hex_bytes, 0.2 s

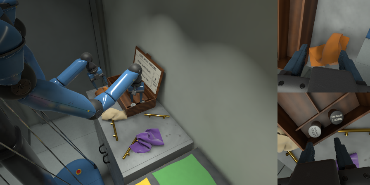R -14 745 810, 2 100 3, 100 -2 8, 45. L -265 757 971, 29 96 0, -84 25 -48, 70. Base. Camera 880, 0 65 76, 100 0 0

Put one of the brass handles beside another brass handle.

78C89F7D57E2817981851800800800800800800418800800800
